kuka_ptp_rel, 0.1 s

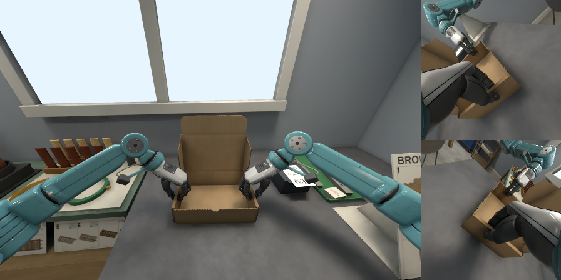R joints 83 40 -61 90 100 -78 -47, 543 -146 865, 0 0 -100, -2 100 0, 5, tips 15 40 124, 21 60 125, 4 60 125. L joints 81 35 -59 91 94 -79 -40, 540 111 863, -1 2 -100, -1 100 2, 5, tips 15 -36 125, 20 -55 126, 4 -56 125. Torso joints 181. Base. Head 0 29. Camera 216 0 1260, 88 0 -48, 0 -100 0

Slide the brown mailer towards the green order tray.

R: GRIP(0.0)
R: SET_thumb({thumb_x -0.7, thumb_y -6.1, thumb_z 2.3})
R: SET_index({index_x 0.5, index_y 4.5, index_z 1.6})
R: SET_middle({middle_x -0.1, middle_y 1.4, middle_z 1.0})
L: GRIP(0.0)
L: SET_thumb({thumb_x -1.4, thumb_y 6.3, thumb_z 2.6})
L: SET_index({index_x 0.4, index_y -4.9, index_z 2.4})
L: SET_middle({middle_x -0.1, middle_y -1.7, middle_z 1.3})
